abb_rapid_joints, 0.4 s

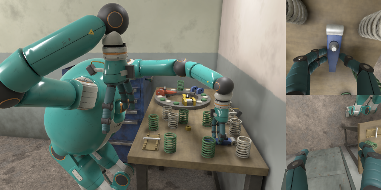R joints 109 120 -44 113 124 -115 -58, 328 -418 1069, 0 0 -100, 0 100 0, 126, tips 0 -75 146, 12 74 147, -12 74 147. L joints 125 26 -87 55 -78 84 -22, 606 -32 827, 0 0 -100, 21 -98 0, 31, tips 0 24 144, 12 -25 146, -12 -24 146. Torso joints 351. Base. Camera 544 -878 1287, -29 90 -31, 95 30 -2
T_ROB_R: MoveAbsJ [109.0,120.0,-43.9,113.0,124.0,-115.4,-57.6], vmax, fine, tool0;
T_ROB_R: g_MoveTo 126.1;
T_ROB_R: Set_thumb [0.0,-74.9,145.6];
T_ROB_R: Set_index [11.5,73.6,146.7];
T_ROB_R: Set_middle [-11.5,73.6,146.7];
T_ROB_L: MoveAbsJ [125.0,25.6,-87.3,55.1,-78.0,84.5,-22.4], vmax, fine, tool0;
T_ROB_L: g_MoveTo 30.8;
T_ROB_L: Set_thumb [0.0,23.6,144.1];
T_ROB_L: Set_index [11.5,-24.6,145.9];
T_ROB_L: Set_middle [-11.5,-24.0,146.0];
Set_torso [350.9];
Set_base [0.0,0.0,0.0];

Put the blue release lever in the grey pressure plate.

T_ROB_L: MoveAbsJ [124.6,25.5,-87.7,55.5,-78.6,83.8,-22.0], vmax, fine, tool0;
T_ROB_L: g_MoveTo 38.2;
T_ROB_L: Set_thumb [0.0,28.6,145.4];
T_ROB_L: Set_index [11.5,-27.1,147.0];
T_ROB_L: Set_middle [-11.5,-27.0,147.0];
Set_base [-0.2,0.1,0.0];
